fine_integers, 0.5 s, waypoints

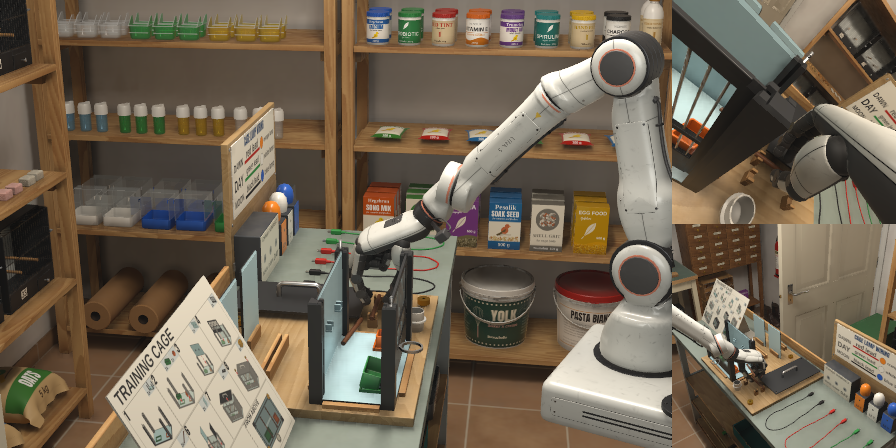R 597 20 77, 14 -8 -99, 93 36 10, 22, tips 22 45 176, 34 88 178, 9 88 177, -14 57 94, -30 55 84. Base. Camera -323 1701 889, 49 -81 -32, -86 -52 -1
59654,2033,7736,16971,24568,225,2161,2179,4509,17616,3376,8787,17790,861,8813,17737,-1377,5677,9362,-3021,5495,8443,0,0,0

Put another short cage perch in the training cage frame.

59760,2146,5553,16968,24562,233,1321,2179,4910,17616,3376,8288,17790,861,8413,17737,-1380,5684,9378,-2995,5502,8367,-1,1,0
